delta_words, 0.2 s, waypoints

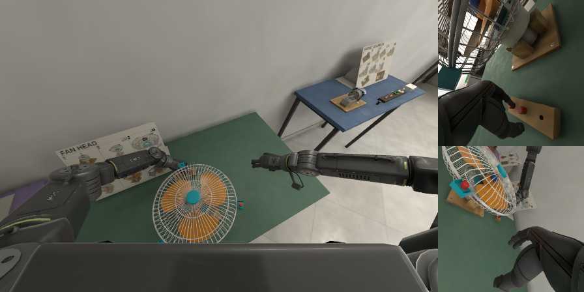R 191 577 297, -2 95 32, -97 -10 24, 61, tips 13 3 105, 20 76 106, 6 76 105, -8 34 55, -18 33 50. L -195 739 358, 11 95 30, -94 1 33, 23, tips 13 -15 105, 13 -63 105, 5 -37 62, -8 -34 56, -18 -33 50. Base. Head 0 54. Camera 789, 0 81 58, 100 0 0

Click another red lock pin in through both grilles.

R right 1 tipaway 0 open 1t500499500i500500500m500500500r500500499l500500500 L right 2 down 16 near 6 close 8t500494500i500506500m500500500r500500500l500500500 B500500499 E501500
